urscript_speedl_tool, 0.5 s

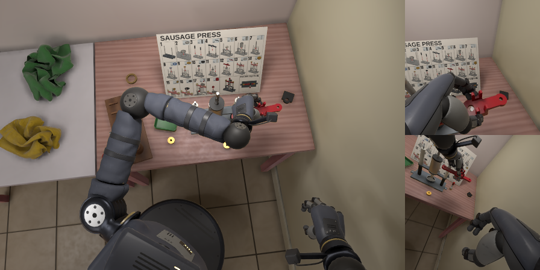R 281 799 -14, 0 100 0, 15 0 99, 33, tips 15 23 125, 24 71 125, 6 71 125, -10 41 66, -22 39 59. L 188 894 335, 56 82 14, 24 0 -97, 34, tips 15 -20 124, 24 -70 125, 7 -70 125, -10 -43 56, -22 -42 51. Base. Camera 1869, 0 96 27, 100 0 0

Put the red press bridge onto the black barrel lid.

speedl(in_tool([0.000, 0.000, 0.000, 0.00, 0.00, 0.00]), a=5) # right
rq_move(168) # right
set_thumb([0.000, 0.000, 0.000]) # right
set_index([0.000, 0.000, 0.000]) # right
set_middle([0.000, 0.000, 0.000]) # right
set_ring([0.000, 0.000, 0.000]) # right
set_little([0.000, 0.000, 0.000]) # right
speedl(in_tool([0.003, -0.049, -0.211, -0.12, -0.01, 0.15]), a=5) # left
rq_move(203) # left
set_thumb([0.000, 0.000, 0.000]) # left
set_index([0.000, 0.000, 0.000]) # left
set_middle([0.000, 0.000, 0.000]) # left
set_ring([0.000, 0.000, 0.000]) # left
set_little([0.000, 0.000, 0.000]) # left
set_base([0.000, 0.000, 0.000])
